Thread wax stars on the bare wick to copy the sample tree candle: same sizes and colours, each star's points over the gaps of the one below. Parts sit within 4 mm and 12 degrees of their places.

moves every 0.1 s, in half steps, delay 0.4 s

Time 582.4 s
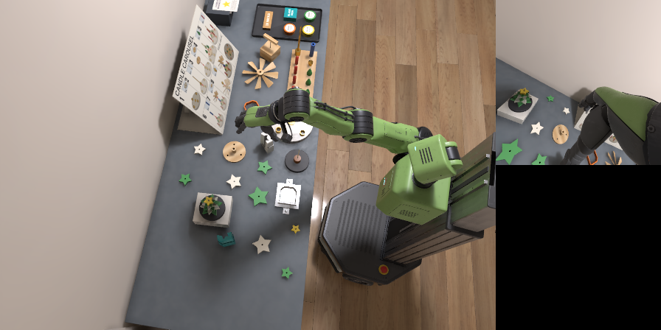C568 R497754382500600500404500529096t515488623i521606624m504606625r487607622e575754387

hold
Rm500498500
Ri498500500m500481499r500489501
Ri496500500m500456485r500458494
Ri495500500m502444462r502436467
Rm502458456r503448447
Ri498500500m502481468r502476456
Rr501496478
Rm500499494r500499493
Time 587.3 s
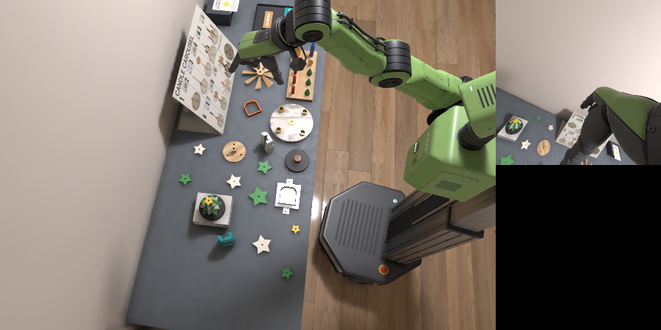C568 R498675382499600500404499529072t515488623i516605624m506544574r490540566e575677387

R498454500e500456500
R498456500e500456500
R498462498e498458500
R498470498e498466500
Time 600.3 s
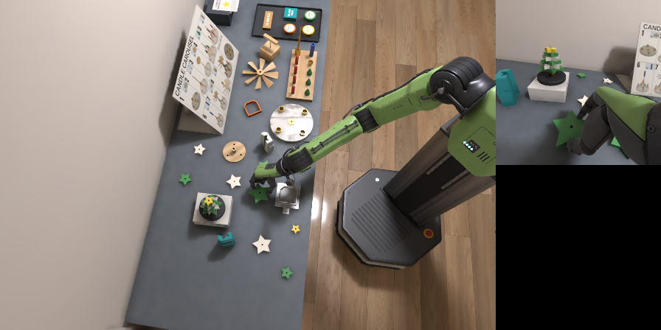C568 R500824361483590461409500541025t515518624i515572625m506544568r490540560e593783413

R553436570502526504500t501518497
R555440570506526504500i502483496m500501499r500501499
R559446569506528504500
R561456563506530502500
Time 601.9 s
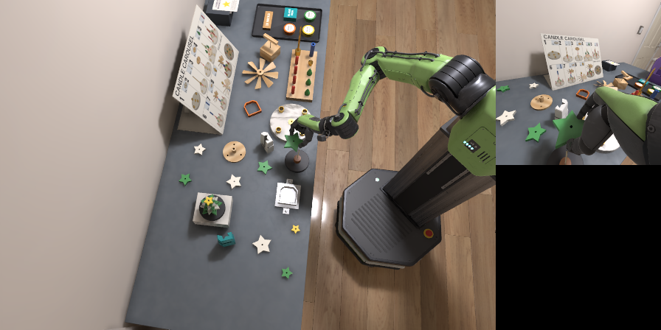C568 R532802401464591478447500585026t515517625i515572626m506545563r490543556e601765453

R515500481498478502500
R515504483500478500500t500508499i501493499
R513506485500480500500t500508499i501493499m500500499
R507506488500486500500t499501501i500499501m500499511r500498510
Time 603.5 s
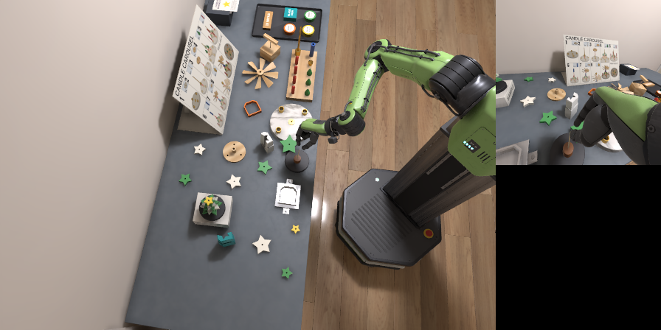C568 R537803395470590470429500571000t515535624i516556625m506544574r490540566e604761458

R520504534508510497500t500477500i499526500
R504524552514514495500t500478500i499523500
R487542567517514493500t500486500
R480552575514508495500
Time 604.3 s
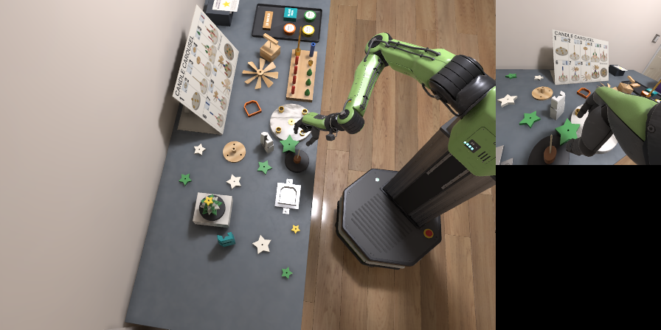C568 R538808406471594481436496576033t515514624i515580626m506544574r490540566e604757461

R479534458501490486500
R488528475501482492500
R496518494500484498500
hold
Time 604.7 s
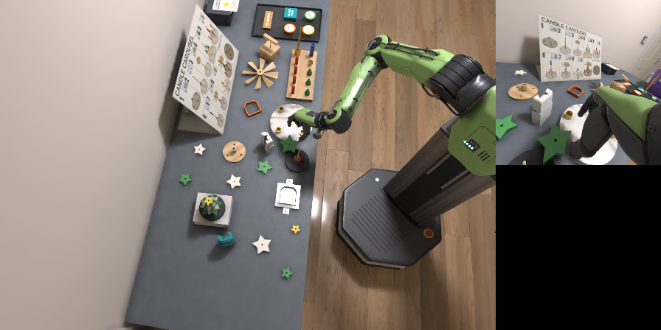C568 R532816414473596489443493582036t515511624i515582626m506544574r490540566e604761457

hold
hold
R500500498
hold
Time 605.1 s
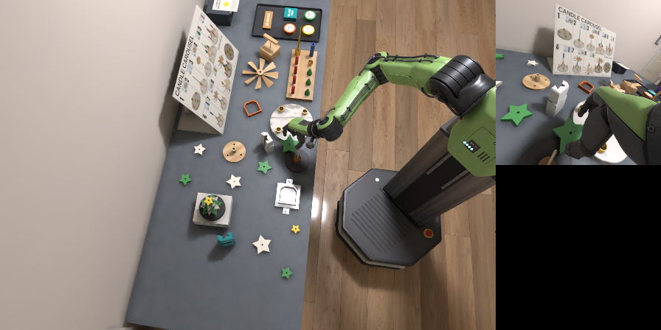C568 R529822409481597488435497576036t515511624i515582626m506544574r490540566e605768451

hold
R500504502498494502500
R500512504498488502500
R500518506498484502500
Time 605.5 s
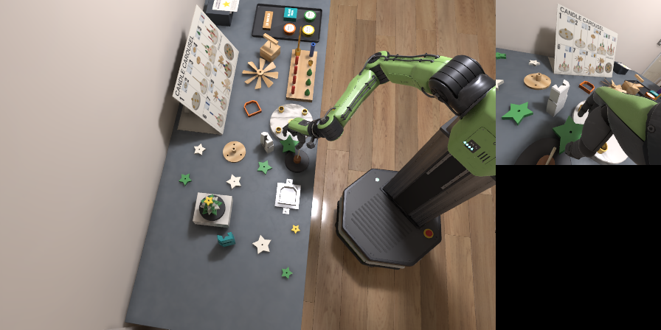C568 R530822408481597487435497576036t515511624i515582626m506544574r490540566e605768451

R500524506498480502500
R500524506500480500500
R502520506500482500500
R500514502500486500500
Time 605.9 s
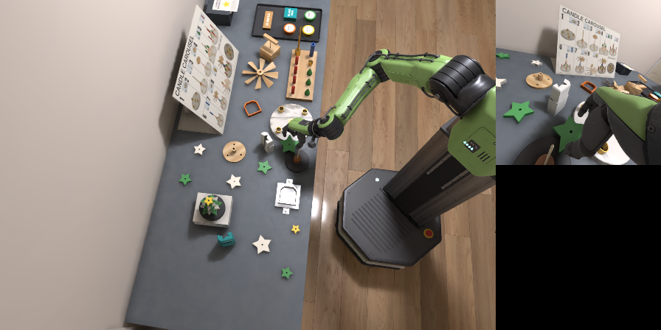C568 R529823409481597486432497573036t515511624i515582626m506544574r490540566e606767453

R500510502500490500500
R500506500
hold
hold
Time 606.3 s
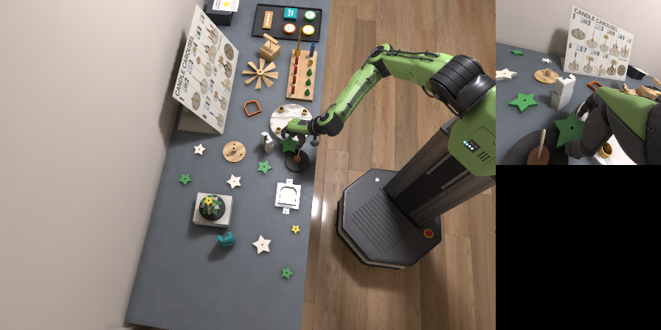C568 R529828410482597483422497563036t515511624i515582626m506544574r490540566e607764456

Rt500504500i500498500
Rt500507500i500495500
hold
Rt500505500i500495500
Rt500504500i500495500
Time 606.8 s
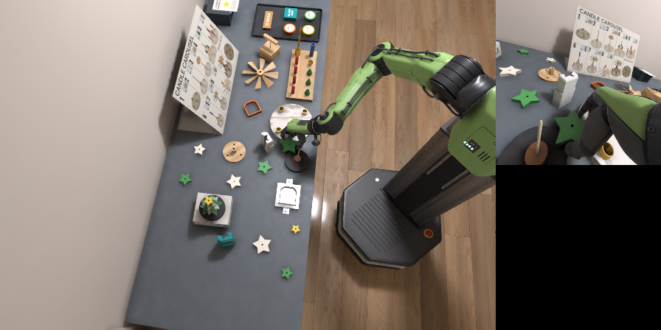C568 R529830410483597482419497559036t515512624i515582625m506544574r490540566e607764457

Ri500495500
Rt500504500i500494500
Rt500501500i500498500
Rt500507499i501491499m500500498r500500499
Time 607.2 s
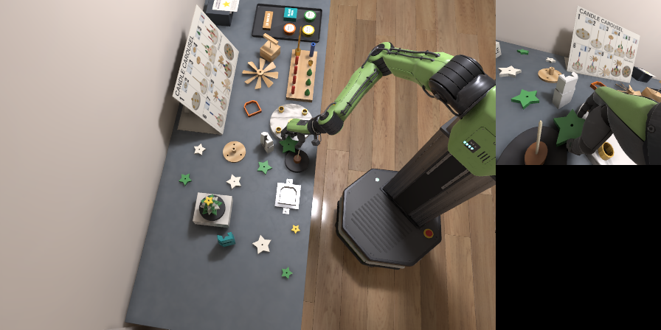C568 R529829410483597482420497559028t515518624i515579626m506544574r490540566e607764457

Rt501513497i502485497m500500497r500500497
Rt501517496i502482496m500500497
R502494500500506500500m500500497r500500497
R502484498500514500500t501518496i502482496m500500497r500500497
R502474496500524500500m500500497
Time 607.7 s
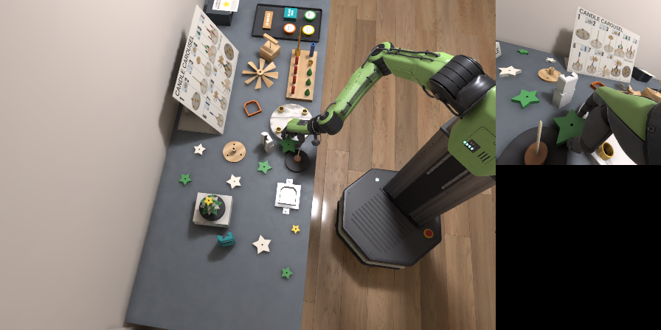C568 R529829410483597482420497559025t515520625i515576626m506544573r490540566e607764457

R502468496500530500500m500500497r500500497
R504464498500534502500
R508460501500534502500m500500497r500501497
R509456509502528504500
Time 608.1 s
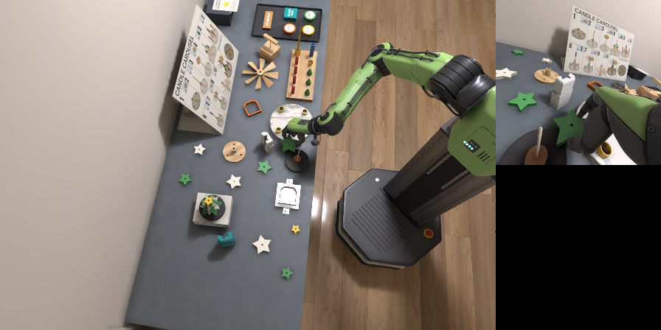C568 R530827410482597483424497565023t515521624i515575625m506544569r490540562e607764456

R511452517503518508500m500500497r500501498
R507454513501508512500
R500458502499500512500m500501498r500501498
R493446485497502512500
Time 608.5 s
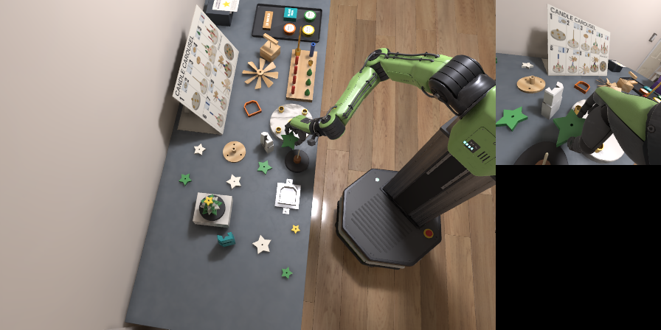C568 R531819410477597488442497581023t515521624i515575625m506544566r490541558e605767453

R488426475497510514500
R493434461491510509500
R504464450486502505500
R511498457486496499500
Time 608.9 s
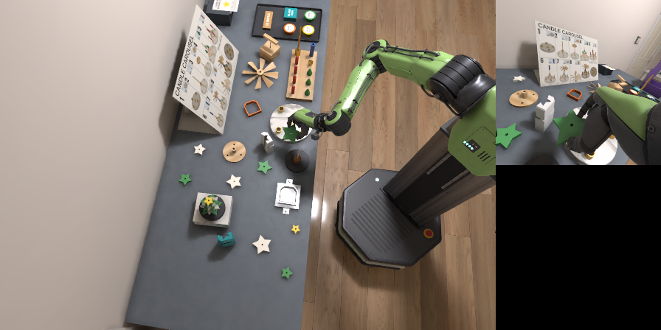C568 R531810412469594489447492584024t515521624i515575625m506544564r490542556e602761457

R512522473488494495500
R509524485
R504512494
hold
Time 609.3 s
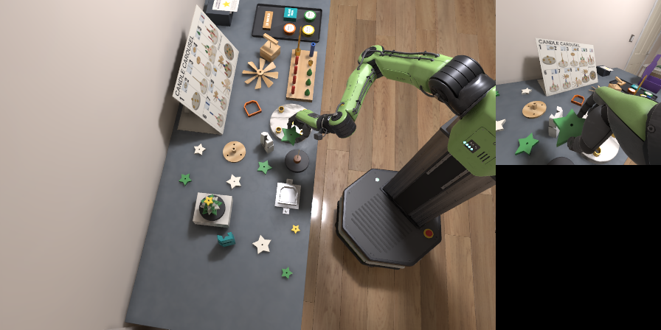C568 R531799403462591484451495587024t515521624i515575625m506545563r490542556e598763453

R500500500500500500500
hold
R504500496500496500500
R509500491500488500500
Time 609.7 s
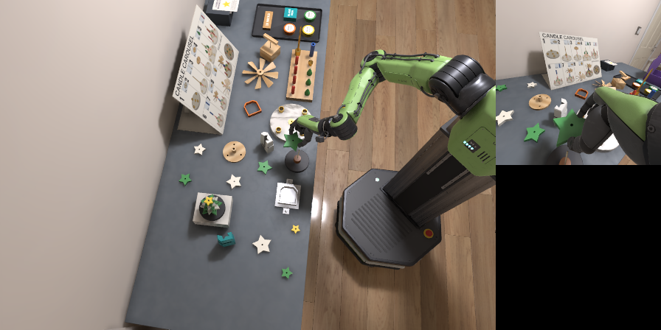C568 R532802400465591479449500586024t515521624i515575625m506545563r490542556e601767451

R513500485500482500500t502518496r500501500
R517500483500478500500
R517502481500478500500
R515504483500478500500
R513508485498482500500
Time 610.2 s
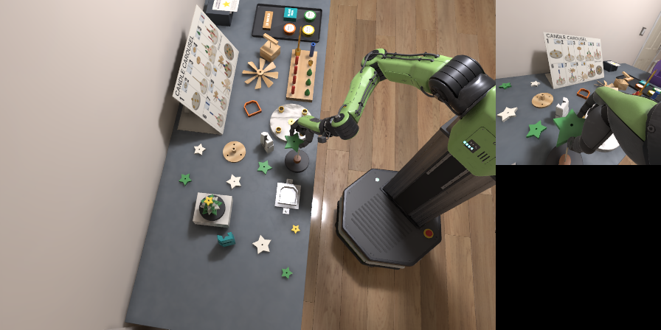C568 R533802399466591477444500583024t515521624i515575625m506545563r490542556e602766452

R509508491498486500500
R504508494500488500500
R502510498500492500500
R500512500500494500500
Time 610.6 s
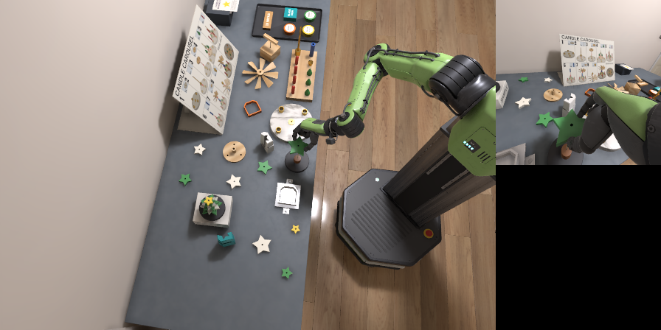C568 R537803395470591472431500573024t516521624i515575625m506545563r490543556e604764455

R500510500500494500500
R500510500500492500500
R500512502500492500500
R498518502500488500500
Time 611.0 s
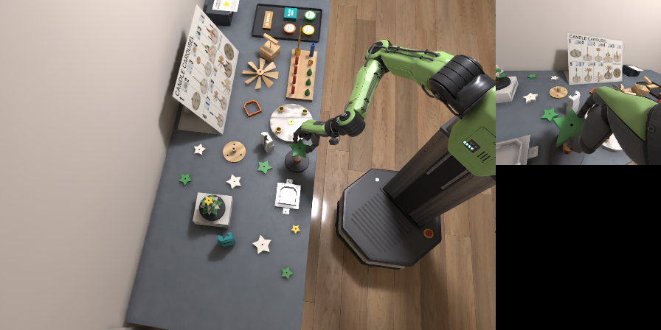C568 R538805395472591470426500568024t516521624i515575625m506545563r490543556e605762457

R498524502500484500500
R498528502500480500500
R498530502500478500500
R498532502500476500500
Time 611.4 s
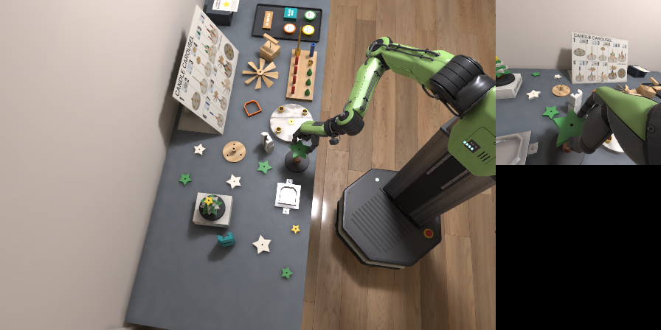C568 R537807395474591468422500563024t516521624i515575625m506545563r490543556e605760459

R498534502500476500500
R498538502500478500500
R498540500498480500500
R498536500498486500500
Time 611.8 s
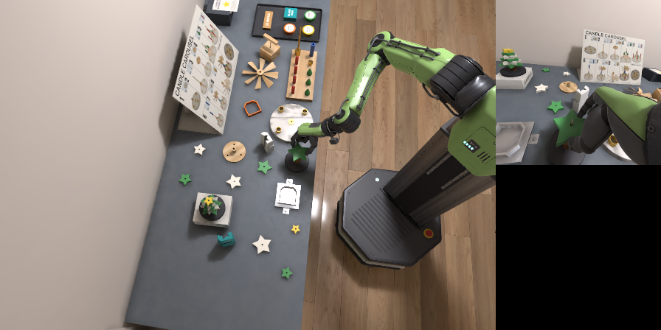C568 R537814395479591465414500551024t516521624i515575625m506545563r490543556e606757462

R498528500500490500500
R498516500t503518496i501483497
R500506500
hold
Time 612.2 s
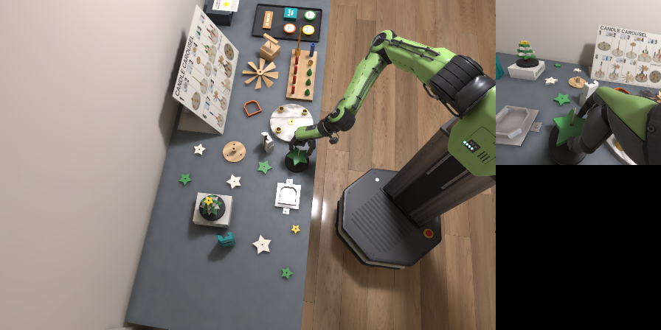C568 R537822395485591462407500536024t516521624i515575625m506545563r490543556e608756463

hold
R500498500t500516497i502484497
Rt500507499i501493499
R500496500t500499500i500501500
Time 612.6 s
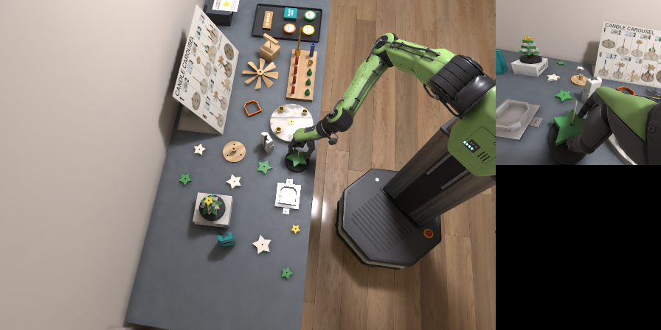C568 R537825395486591461406500533024t517521624i514575625m506545563r490543556e610759462

R500490500500504500500t500498500i500502500
R500472500500512500500t500497500i500503500
R500454498500520500500t500497500i500503500
R502448498500528500500t499493500i500505500m500499504r500499503
R502448498500534500500m500500506r500499505
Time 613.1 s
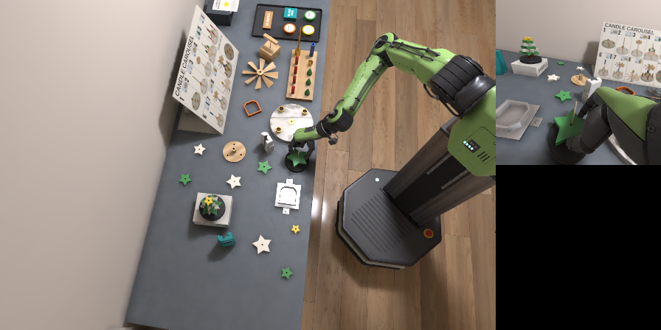C568 R537825395486591461406500534025t517520624i514576625m506545563r490543556e610758462

R502450498502536500500i501502500m500500506r500499505
R502450496502536500500t499498500m500500506r500499505
R495448484500532500500m500499505r500499505
R484450467498524498500m500499504r500499504
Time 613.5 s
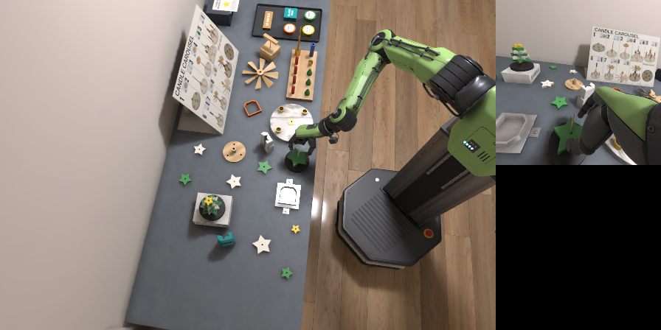C568 R536817395481591463411500546031t517516625i514580625m506545564r490543556e606756463

R468474447498500498500r500499503
R453502430498478500500
R446518424500466502500
R448522420500464504500
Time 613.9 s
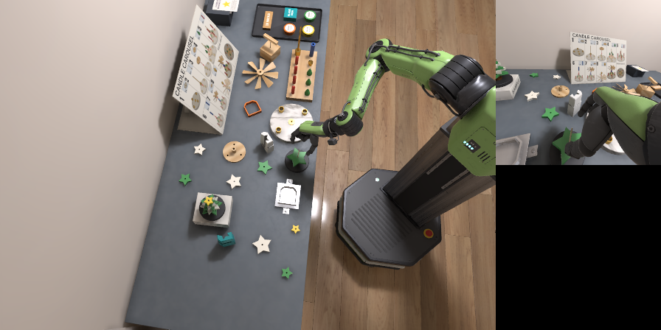C568 R536806394472591470426500567036t516512625i515582625m506544572r490541563e605763456

R453524412498466502500
R457524406498472500500
R459524401498474498500
R464526399498476496500
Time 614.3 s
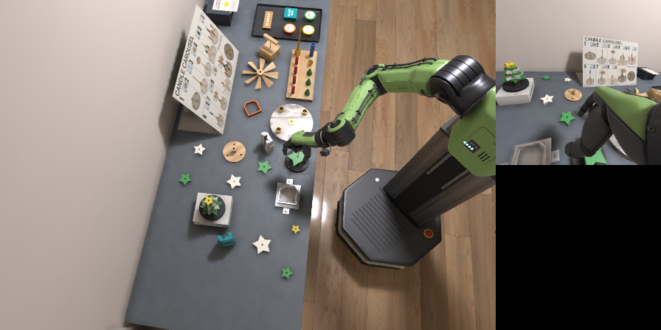C568 R528804380476591466420501560036t515511625i515582625m506543574r490540566e603776440

R465530401498476498500
R463532403498474502500
R459532405500474504500
R457532404502474506500
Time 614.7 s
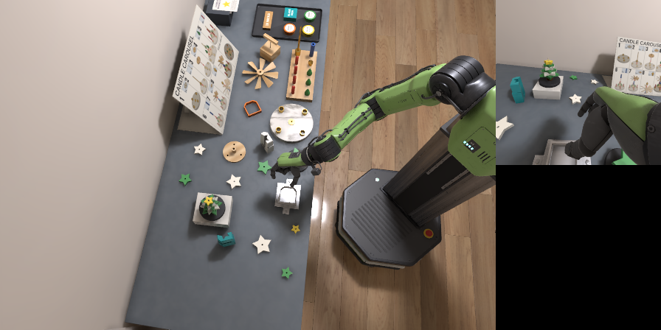C568 R518809360485591461409502541036t515511625i515582625m506543574r490540566e601785420

R457526404502474506500
R459520405502476504500
R463518405502478502500
R471522412502480502500
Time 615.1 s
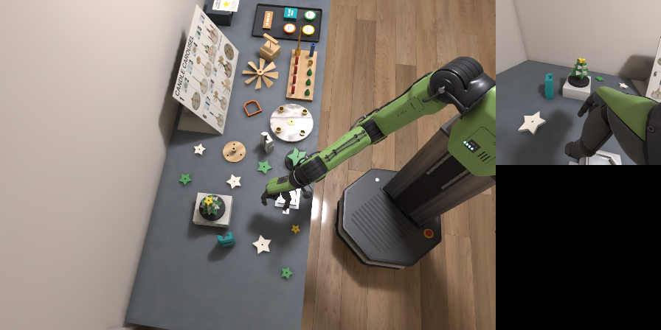C568 R511815339493591458403503523036t515511625i515582625m506543574r490540566e596786399

R481530438502486502500
R490534467502492502500
R497526490500496500500
hold
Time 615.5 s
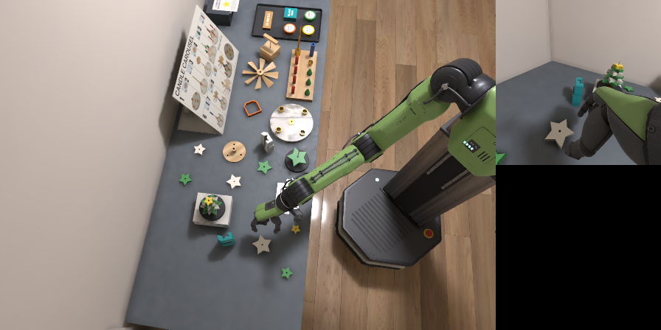C568 R502820318499591459400501505036t515511625i515582625m506543574r490540566e588781380

R500502502500500500500
hold
R500502502t500501500i500499500
R502514502
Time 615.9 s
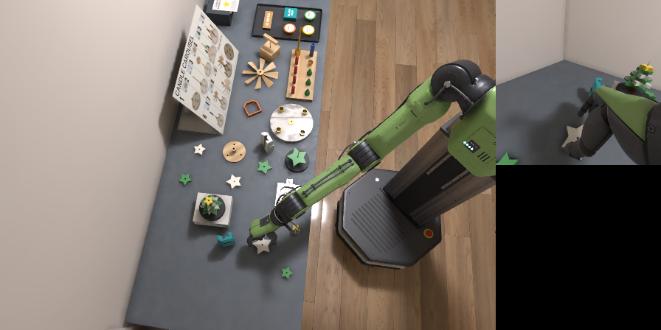C568 R500826309501592460400500497036t515511625i515582625m506543574r490540566e584776372

R504526502
R504530502
R502528500
R500522500
R500514500
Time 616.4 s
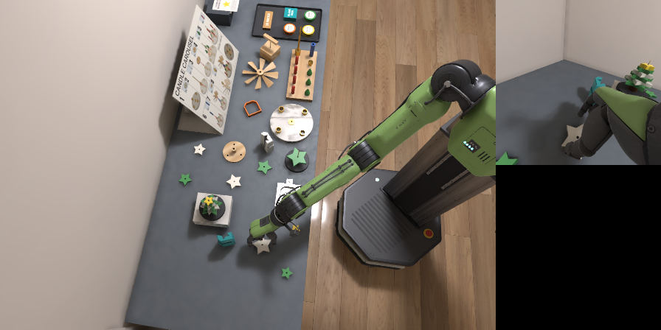C568 R500827309501592460400500497035t515512625i515581625m506543574r490540566e584776372

R500508500
hold
hold
Rt500504500i500496500
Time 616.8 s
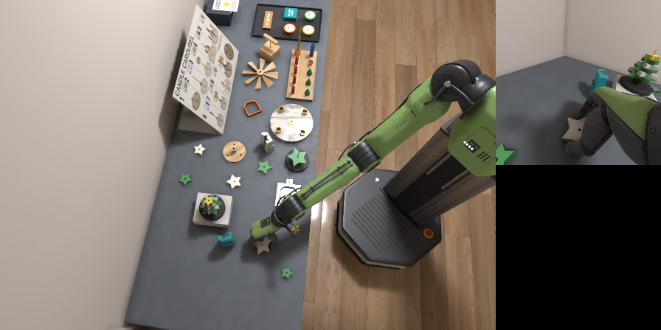C568 R500833309501592460400500497035t515512625i515581625m506543574r490540566e584776371

Ri500495500
Rt500504500i500495500
Rt500504500i500495500
Rt499504500i500495500
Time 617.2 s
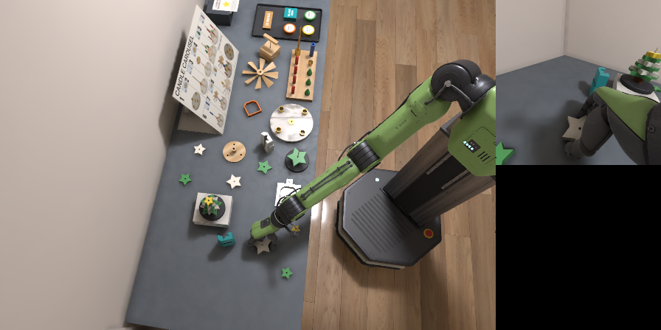C568 R500834309501592460400500497035t515512625i515581625m506543574r490540566e584776371

Rt499504500i500495500
Rt499504500i499495500
Rt500505500i500495500
Rt500501500i500498500
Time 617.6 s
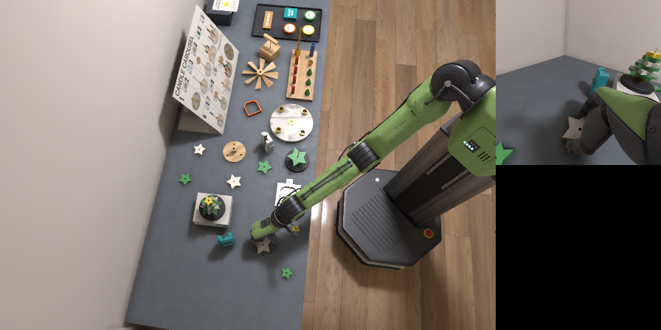C568 R500834309501592460400500497027t516517625i515575626m506543574r490540566e584776371

Rt500507498i501492498m500500499r500500499
Rt501513497i502486496m500500497r500500497
Rt501515497i502485496
R500496500t500510498i501492498m500500497r500500497
